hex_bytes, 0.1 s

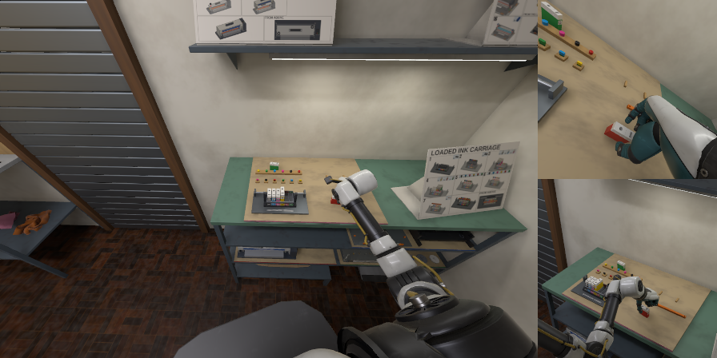R 313 611 526, 0 100 1, 20 -1 98, 23, tips 15 20 124, 15 73 126, 7 43 74, -10 41 65, -22 40 58. Base. Camera 665, 0 69 72, 100 0 0

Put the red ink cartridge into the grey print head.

7FD80379980F7FF800C29800800800800800800800800800800800800800800800800800800
